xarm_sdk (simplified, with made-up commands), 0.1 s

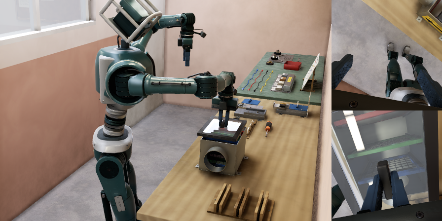R 474 -52 208, -1 0 -100, 93 -38 -1, 15. L 323 258 427, 1 0 -100, 0 -100 0, 110. Base. Camera 125 -1867 870, 5 95 -31, 100 -4 3
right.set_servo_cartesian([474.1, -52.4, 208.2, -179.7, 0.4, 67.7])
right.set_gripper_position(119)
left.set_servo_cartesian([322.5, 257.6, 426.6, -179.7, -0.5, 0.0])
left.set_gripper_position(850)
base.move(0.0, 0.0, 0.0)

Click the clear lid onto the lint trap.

right.set_servo_cartesian([487.8, -23.3, 199.2, -180.0, 0.1, 67.9])
right.set_gripper_position(0)
left.set_servo_cartesian([322.2, 257.7, 426.1, -179.8, -0.4, 0.1])
